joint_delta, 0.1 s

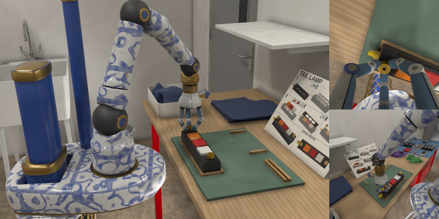R joints -54 19 -10 119 6 43 124, 330 278 83, -1 0 -100, 11 -99 0, 18, tips 0 -17 146, 14 10 145, -15 9 146. Torso joints 540. Base. Camera 243 -1056 676, -1 93 -36, 100 0 -3

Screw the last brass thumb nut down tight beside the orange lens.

R454505450500527497730485t500522487i477482483m526481481 B500500500
